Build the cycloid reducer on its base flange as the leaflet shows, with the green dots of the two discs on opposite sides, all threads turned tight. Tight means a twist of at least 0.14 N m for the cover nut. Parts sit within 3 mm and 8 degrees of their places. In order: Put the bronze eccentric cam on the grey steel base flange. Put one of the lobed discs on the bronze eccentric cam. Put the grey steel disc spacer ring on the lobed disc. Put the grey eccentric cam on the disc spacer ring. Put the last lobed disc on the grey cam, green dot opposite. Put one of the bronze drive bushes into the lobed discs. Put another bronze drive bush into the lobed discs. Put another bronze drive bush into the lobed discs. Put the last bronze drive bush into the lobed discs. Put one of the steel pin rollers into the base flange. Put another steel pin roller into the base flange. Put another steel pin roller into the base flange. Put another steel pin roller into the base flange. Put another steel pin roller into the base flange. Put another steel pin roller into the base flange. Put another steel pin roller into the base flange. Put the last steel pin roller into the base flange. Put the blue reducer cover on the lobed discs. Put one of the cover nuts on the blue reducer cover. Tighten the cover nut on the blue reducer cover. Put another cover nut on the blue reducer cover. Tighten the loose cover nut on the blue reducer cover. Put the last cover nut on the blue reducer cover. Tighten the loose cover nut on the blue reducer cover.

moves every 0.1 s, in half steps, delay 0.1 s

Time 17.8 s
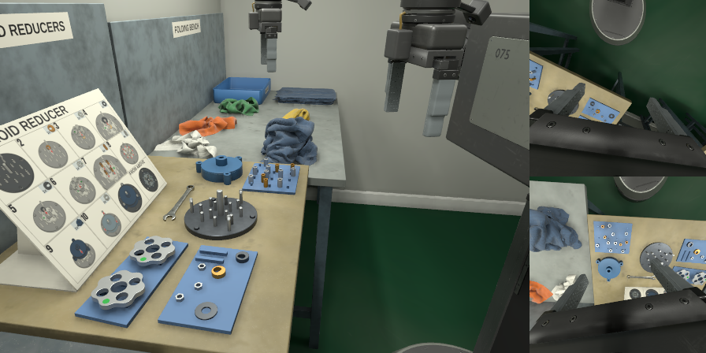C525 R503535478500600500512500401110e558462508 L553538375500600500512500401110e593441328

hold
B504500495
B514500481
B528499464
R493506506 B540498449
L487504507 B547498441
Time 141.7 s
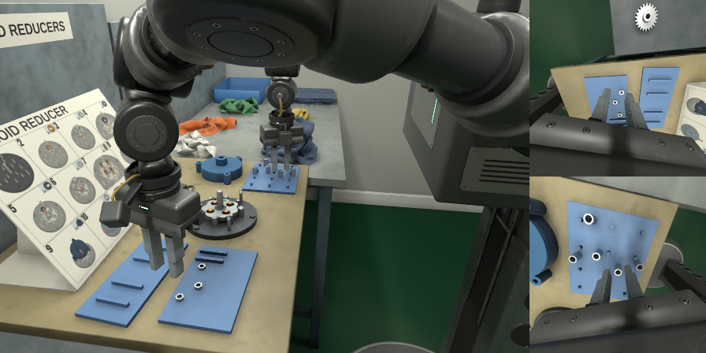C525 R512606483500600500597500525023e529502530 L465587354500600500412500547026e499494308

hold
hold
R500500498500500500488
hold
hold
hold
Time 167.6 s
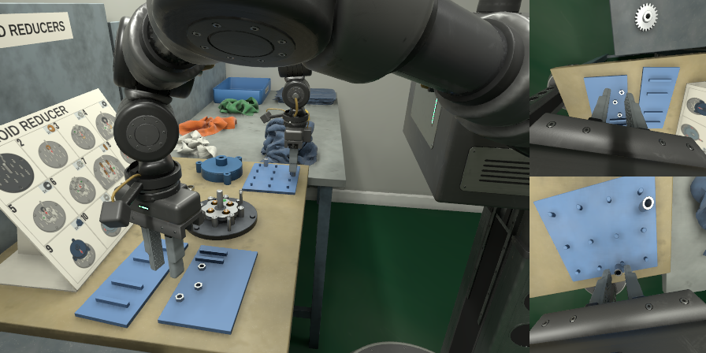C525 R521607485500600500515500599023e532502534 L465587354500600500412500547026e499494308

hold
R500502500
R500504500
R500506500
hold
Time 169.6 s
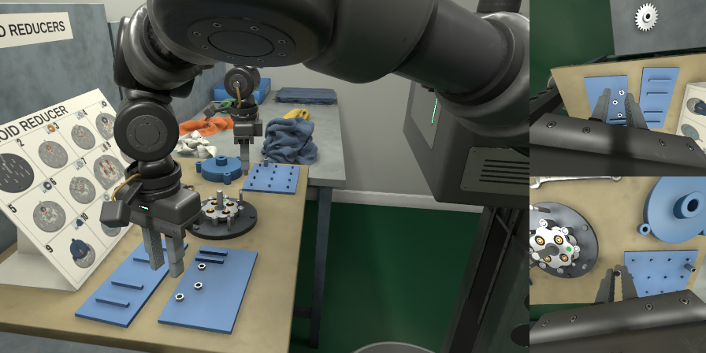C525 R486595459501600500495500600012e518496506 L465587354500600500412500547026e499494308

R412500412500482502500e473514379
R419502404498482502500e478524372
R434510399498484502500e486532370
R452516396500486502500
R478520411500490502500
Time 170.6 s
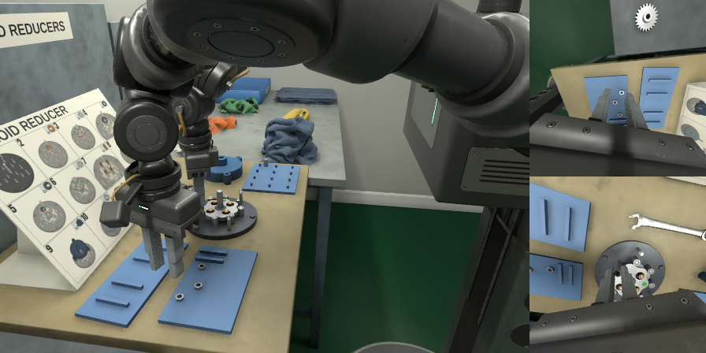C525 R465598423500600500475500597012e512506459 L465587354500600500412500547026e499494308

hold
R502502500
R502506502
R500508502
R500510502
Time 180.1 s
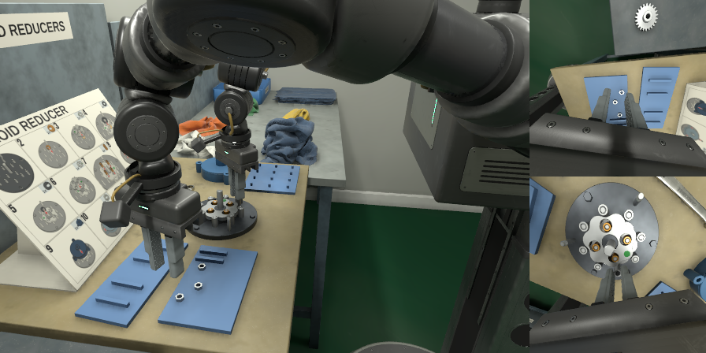C525 R485603437500600500441500580012e512505485 L465587354500600500412500547026e499494308

R500512500
R500508500
hold
hold
R500500500500500500510
hold
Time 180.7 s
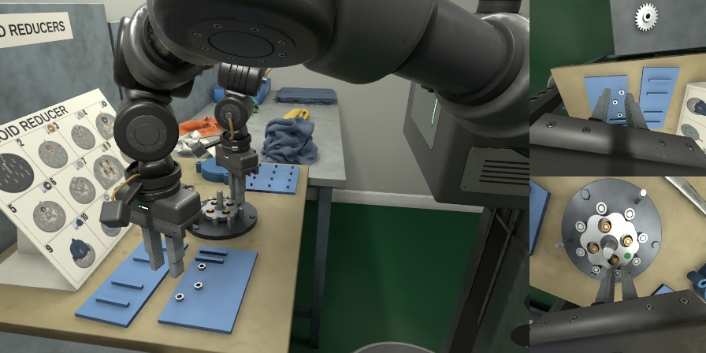C525 R485605437500600500441500580012e511506485 L465587354500600500412500547026e499494308

hold
hold
R500498500
R500490500
R496480503500500500523
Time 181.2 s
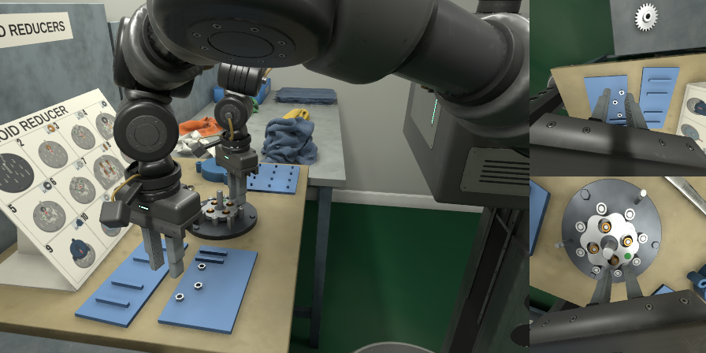C525 R485606437500600500441500580022e511506485 L465587354500600500412500547026e499494308

R480470514
R464466534
R454468567500502500500
R458472592500504500500e513476552
R466478611500504500500e518476566
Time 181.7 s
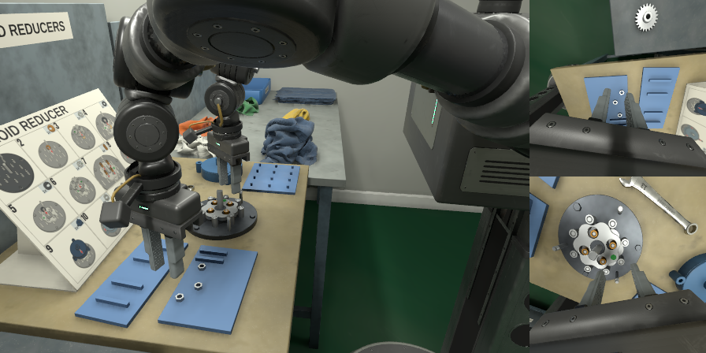C525 R478599444500600500441500581045e513502488 L465587354500600500412500547026e499494308

R473484618500504500500
R479490619500504500500
R483494616500504500500
R485500615500504500500
R486506611
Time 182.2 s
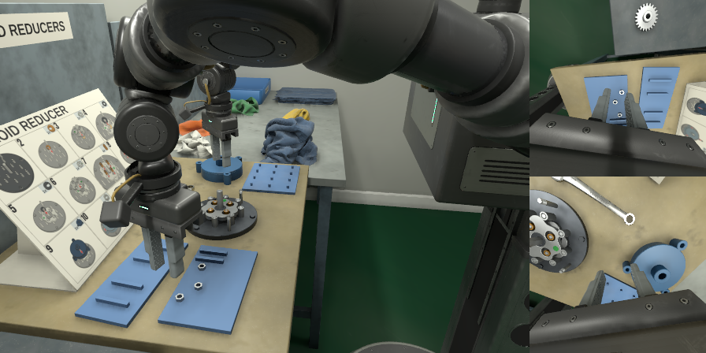C525 R472595473500600500444500583045e518498506 L465587354500600500412500547026e499494308

R488510592502502500500e514522550
R491512567e509522535
R495508534
hold
R500500500
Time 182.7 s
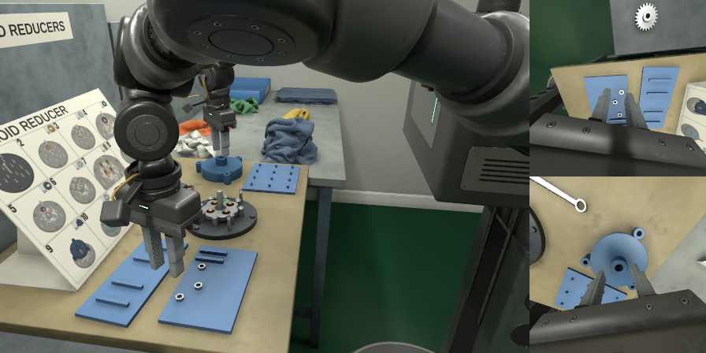C525 R469597493501600500445500584045e521502517 L465587354500600500412500547026e499494308

hold
R500500500
hold
R500502500
R502508500
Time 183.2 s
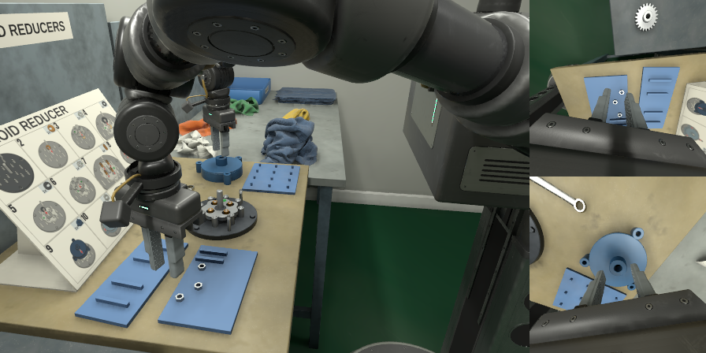C525 R469597493500600500445500584045e521502516 L465587354500600500412500547026e499494308

R502516500
R500520500
R500522500
R500522500
R500522500
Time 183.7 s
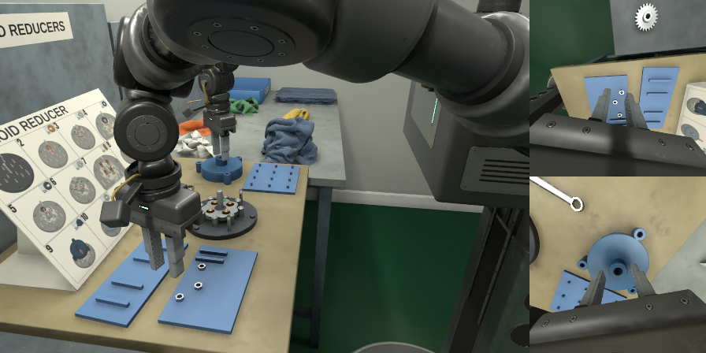C525 R469601493500600500445500584045e520504516 L465587354500600500412500547026e499494308

R500516500
R502512500
hold
R500502500
R500500500498500500475
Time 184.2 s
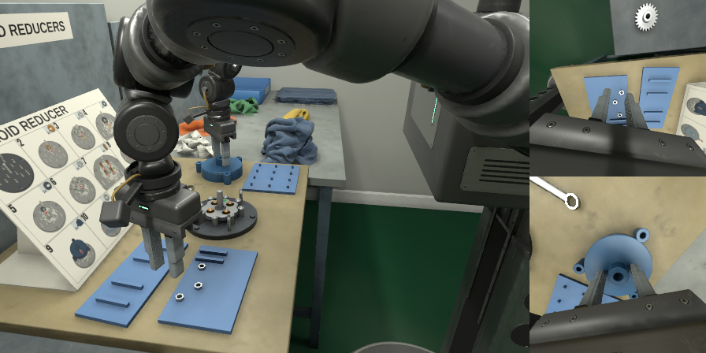C525 R469605493500600500445500584045e519507516 L465587354500600500412500547026e499494308

hold
hold
hold
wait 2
R500490500
R502476498
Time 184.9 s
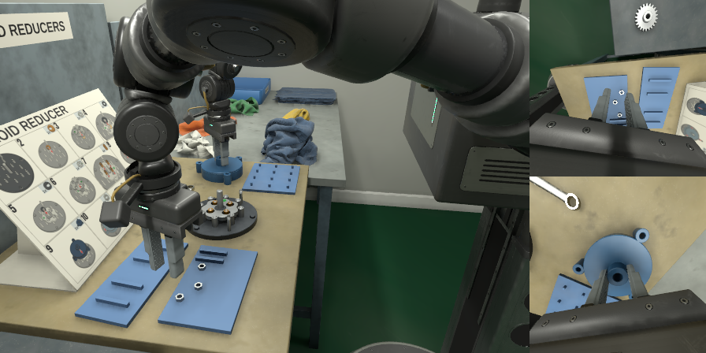C525 R469605493500600500445500584032e520507517 L465587354500600500412500547026e499494308

R501452484
R504434462500498502500
R506422429
R510426400500498500500
R513442383502498498500
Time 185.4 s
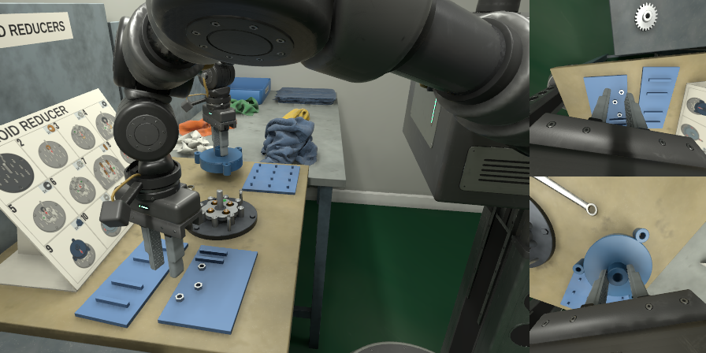C525 R470593486499600500444500583032e520500514 L465587354500600500412500547026e499494308

R513456373
R514470370500496500500
R514478369
R513488367e484494403
R514496370500498500500e488500400
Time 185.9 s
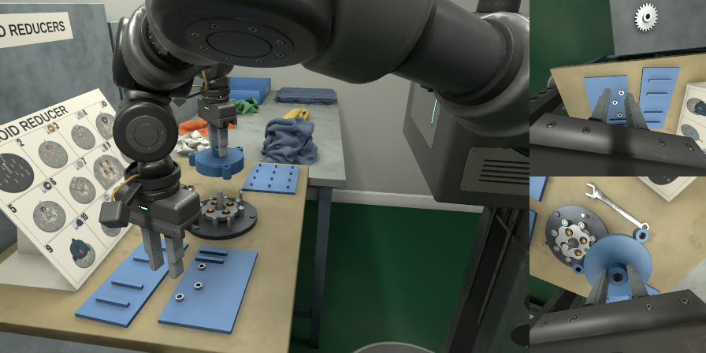C525 R473583455500600500443500582032e516494495 L465587354500600500412500547026e499494308

R512504389e492504412
R510508418500498500500
R505506456
hold
hold
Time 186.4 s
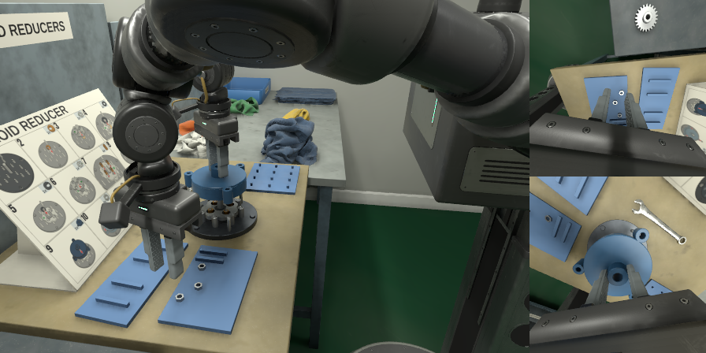C525 R475584430500600501441500581032e514495475 L465588353500600500412500547026e499494308

R500498502
hold
R500500500
R500504502
R500508502
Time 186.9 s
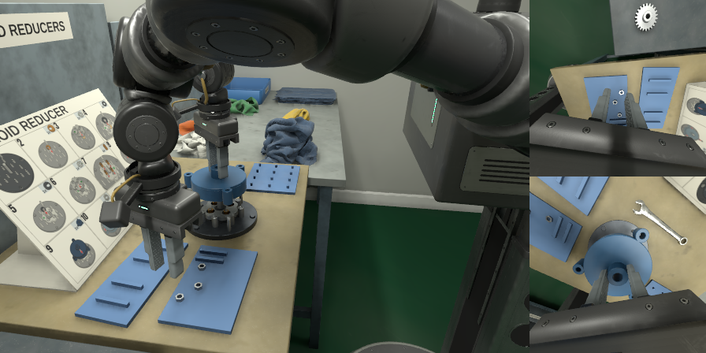C525 R475585430500600500441500581032e514495475 L465587354500600500412500547026e499494308

R500512502
R500514500
R500516500
R502516500
R502514502
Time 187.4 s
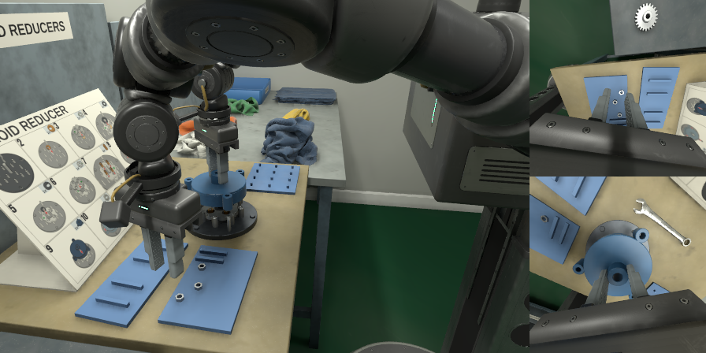C525 R475588430500600500441500581032e513498475 L465587354500600500412500547026e499494308

R500510502
R500506500
hold
hold
hold
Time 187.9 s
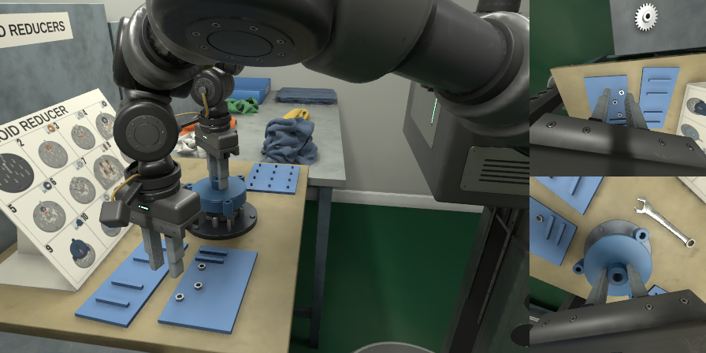C525 R475591430500600500441500581032e512500475 L465587354500600500412500547026e499494308

hold
hold
hold
R502496502
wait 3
R500498500
R500500500
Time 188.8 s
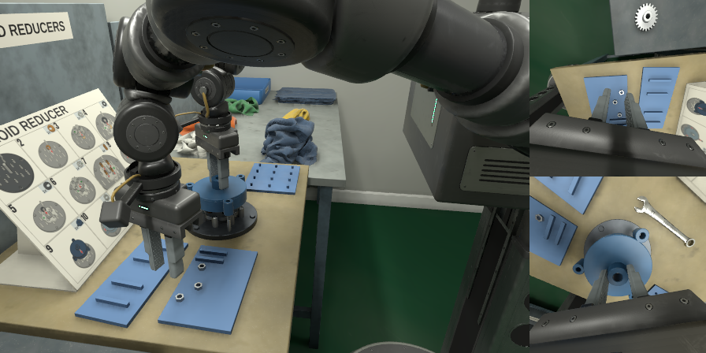C525 R475591430500600500441500581032e512500475 L465587354500600500412500547026e499494308

R500502500
R502506500
R502508500
R502510500
R500510500
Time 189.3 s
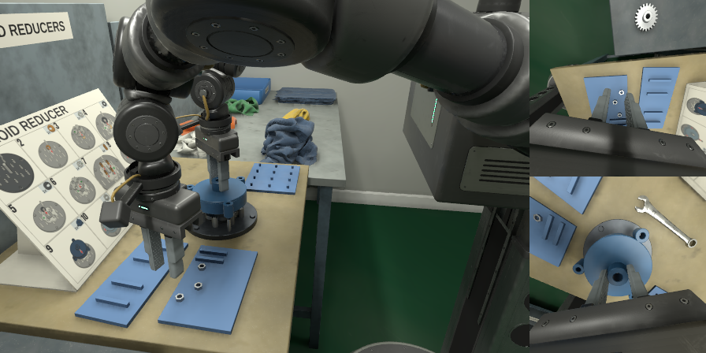C525 R475593430500600500441500581032e512501475 L465587354500600500412500547026e499494308

R500510500
R500508500
R502508500
R502508500
R502510502
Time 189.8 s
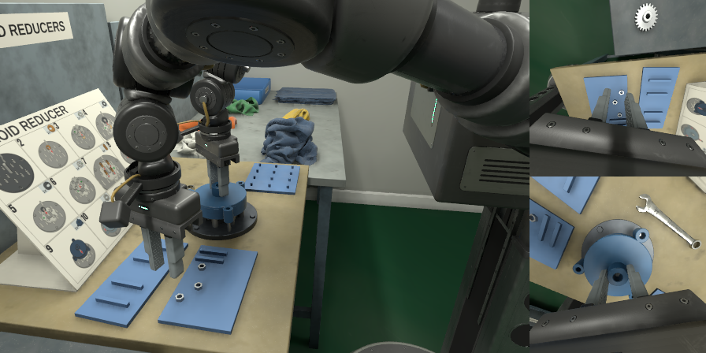C525 R475596430500600500441500581032e511503475 L465587354500600500412500547026e499494308

R500510502
R500510500
R500508500
R502508500
R502508500
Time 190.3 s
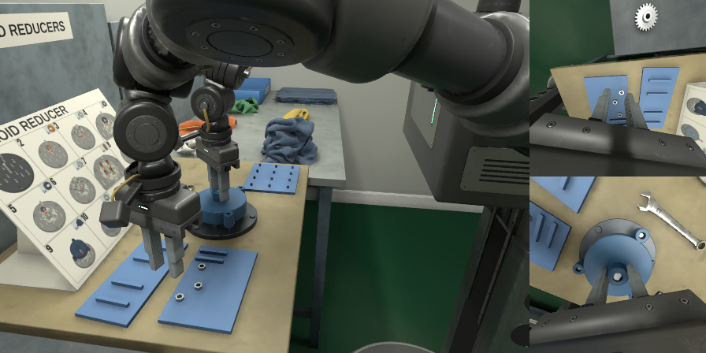C525 R475599430500600500441500581032e511505474 L465587354500600500412500547026e499494308

R500510500
R500510500
R500506502
R502502502
hold
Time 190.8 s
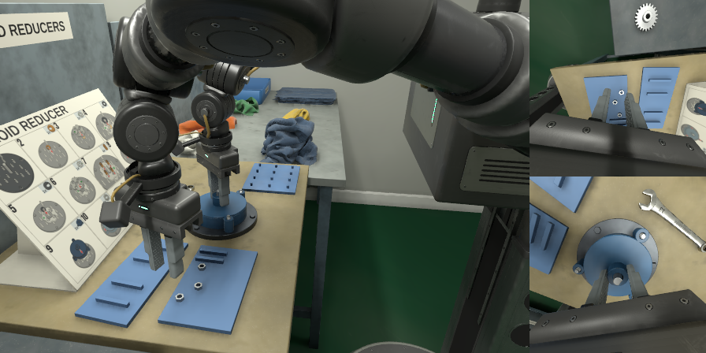C525 R475602430500600500441500581032e511507474 L465587354500600500412500547026e499494308

hold
R500502500500500500510 L512506528500484500500
R500500500500500500509 L522520557500466500500
R500494500 L528550576500444500500
R500484502 L528576576500430500500e462550555
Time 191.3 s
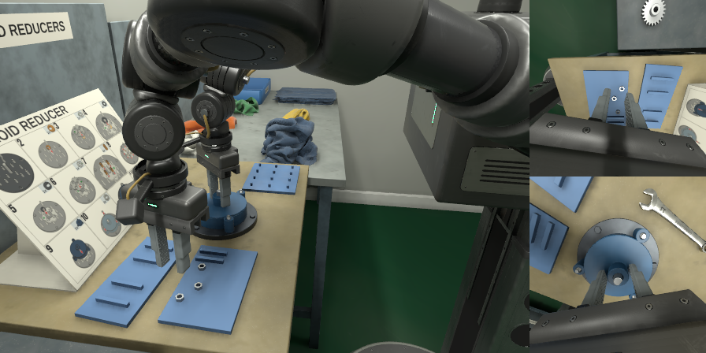C525 R475602430500600500441500581042e511507475 L467589359500600500407500537026e497495312

R500476500 L522584559502438500500e468556543
R505468503 L513572534502454500500e478548531
R530466525 L507544513502476500500e489532515
R556468552 L505516503500492500500e496514503
R569472580
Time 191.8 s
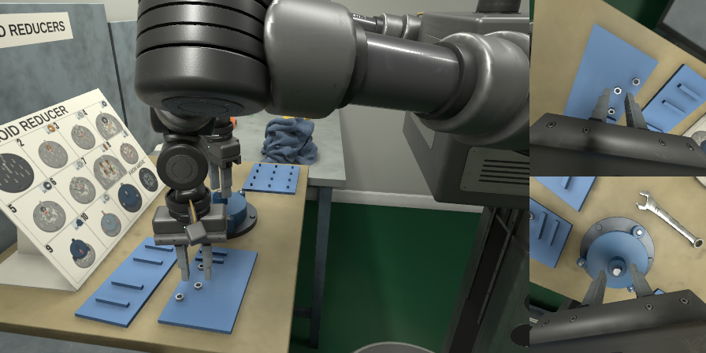C525 R477596432500600500441500581041e512503478 L471606371500600500400500493026e490507321

R573474595 L503498504500500500500
R568476602 L500498502
R562480604e539472610
R559480606
R557478611
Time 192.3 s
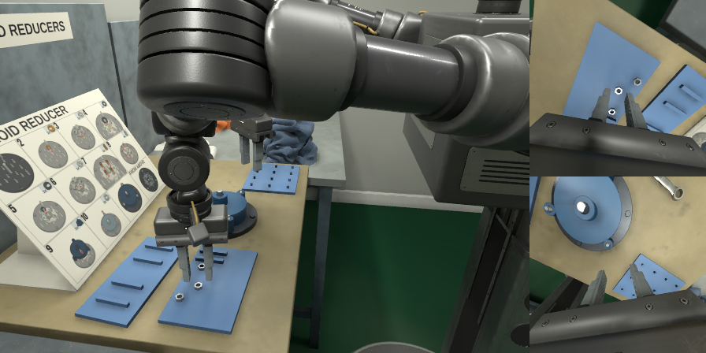C525 R494590455500600500441500581041e518495506 L472606372500600500400500492026e490507321

R556476613
R557480611
R557490607
R556502603e574502591
R546512586e564508573
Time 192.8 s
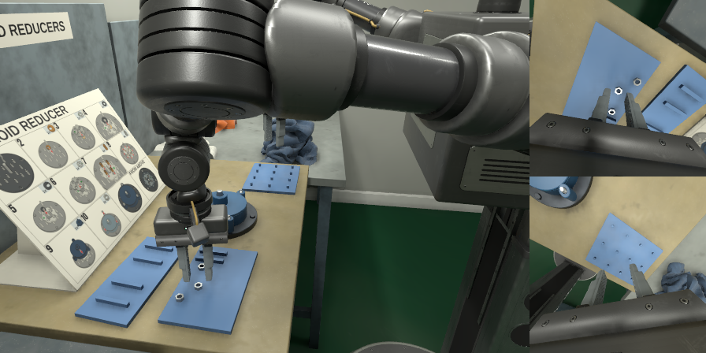C525 R508585483500600500441500581041e535492533 L472606371500600500400500492026e490507321

R536518566e548514553
R519514535
hold
R500500500
hold
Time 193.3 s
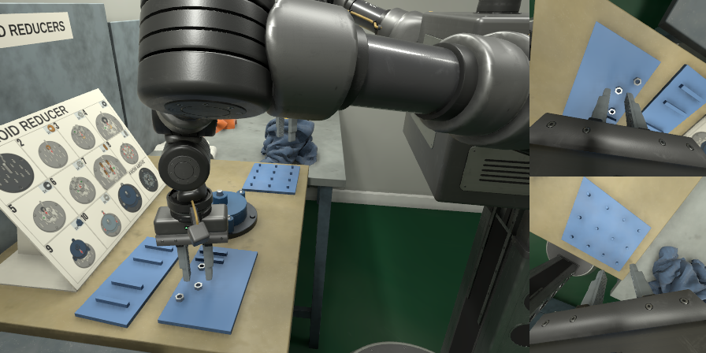C525 R516588497500600500441500581041e545494545 L472606372500600500400500492026e490507321

hold
L500506500500494500500
L500516498500490500500
L499520496
L500518498
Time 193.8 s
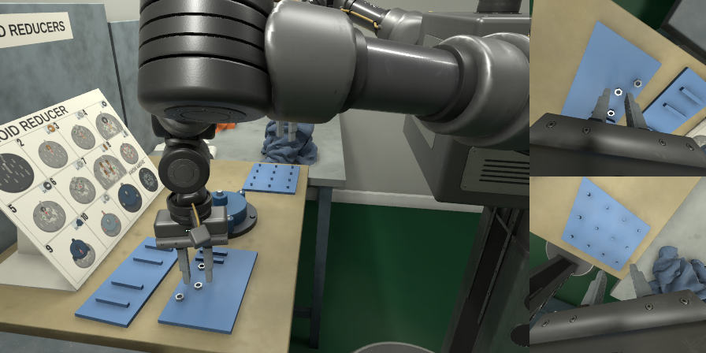C525 R516588497500600500441500581041e545494545 L472608371500600500401500489026e489509321

L500514500
L500510500
hold
L500502500
L500500500500500500474
